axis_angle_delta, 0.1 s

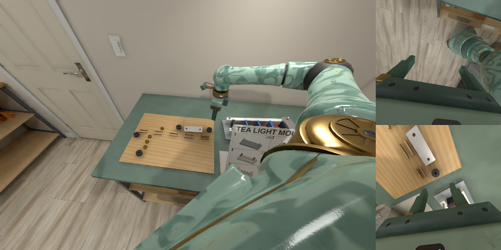R 394 -450 1010, 0 0 -100, 52 -85 0, 54. L 344 290 1197, 0 0 -100, -70 -72 0, 110. Base. Head -37 49. Camera 100 -47 1465, 53 -40 -75, -60 -80 0

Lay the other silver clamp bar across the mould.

right position: 4.2 4.7 -0.3; rotation: 0.00 0.00 1.00 10.5
left position: 0.0 0.0 0.0; rotation: -0.96 0.29 -0.02 0.1
base: 0.0 0.0 0.0
head: 0.1 0.0
